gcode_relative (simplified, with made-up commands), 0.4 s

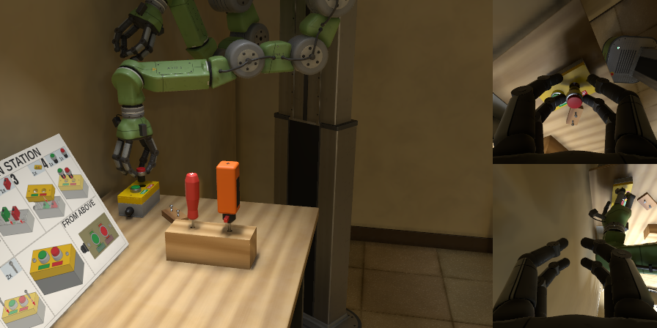R 482 -196 405, 64 -4 -77, -29 91 -29, 18, tips 18 -17 147, 18 17 146, -18 17 147, -18 -17 147. L 540 -89 101, 0 1 -100, -100 -3 0, 36, tips 19 26 147, 18 -26 147, -18 -21 146, -18 21 146. Base. Camera 1309 1132 579, -66 -68 -31, -72 70 0

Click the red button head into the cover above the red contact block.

T1 G91 G1 X0.0 Y0.0 Z0.0 A0.0 B0.0 C0.0 S18.4
T2 G91 G1 X0.0 Y0.9 Z6.1 A-0.5 B0.0 C0.0 S23.5
T2 M100 (thumb) 0.0 -7.0 0.0
T2 M100 (index) 0.0 6.5 0.1
T2 M100 (middle) 0.0 -3.3 1.3
T2 M100 (ring) 0.0 4.5 1.5
